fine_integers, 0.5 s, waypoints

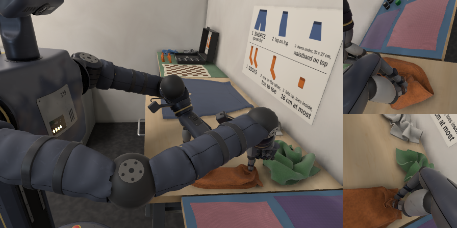R 661 100 191, 0 0 -100, 40 91 0, 0, tips 14 39 125, 16 53 126, 6 45 63, -10 43 56, -22 42 51. L 486 80 203, 0 0 -100, -88 47 0, 0, tips 15 -41 124, 21 -48 125, 4 -51 125, -12 -47 122, -28 -49 110. Base. Camera 511 -482 624, -16 88 -45, 98 19 4
66100,10016,19115,6479,30726,-30,0,1433,3888,12521,1626,5341,12615,649,4473,6296,-1003,4299,5591,-2186,4173,5090,48568,8000,20346,16219,-26895,73,0,1481,-4057,12376,2059,-4759,12473,448,-5084,12541,-1245,-4697,12191,-2793,-4876,10953,0,0,0

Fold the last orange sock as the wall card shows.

66079,10027,19140,6483,30725,-28,0,1853,7197,10964,2312,2039,10909,649,4453,6361,-1016,4327,5578,-2138,4145,5106,51356,7279,20741,19471,-25267,972,0,1907,-6812,11068,1921,-3241,11758,514,-4252,12111,-1242,-4679,12183,-2785,-4872,10953,0,0,0
